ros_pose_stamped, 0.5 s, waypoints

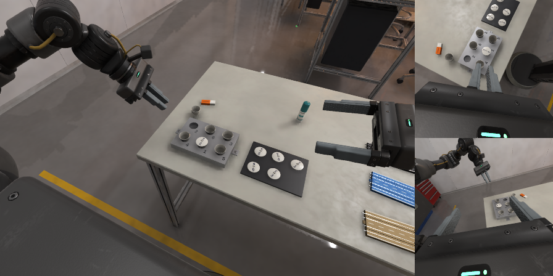R 451 -54 332, 1 97 -24, 100 -2 -1, 110. L 485 348 211, 27 -53 -80, -95 -26 -15, 14. Camera 120 33 611, 58 27 -77, 43 -90 0
right_pose: {position: {x: 0.4514, y: -0.0540, z: 0.3320}, orientation: {x: -0.565, y: -0.550, z: -0.435, w: 0.436}}
right_gripper: {position: 0.1100}
left_pose: {position: {x: 0.4854, y: 0.3480, z: 0.2113}, orientation: {x: 0.741, y: -0.593, z: 0.287, w: 0.129}}
left_gripper: {position: 0.0140}

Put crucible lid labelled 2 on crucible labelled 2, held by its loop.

right_pose: {position: {x: 0.4511, y: -0.0547, z: 0.3319}, orientation: {x: -0.564, y: -0.550, z: -0.435, w: 0.436}}
left_pose: {position: {x: 0.5271, y: 0.2808, z: 0.0976}, orientation: {x: 0.685, y: -0.696, z: 0.152, w: 0.153}}
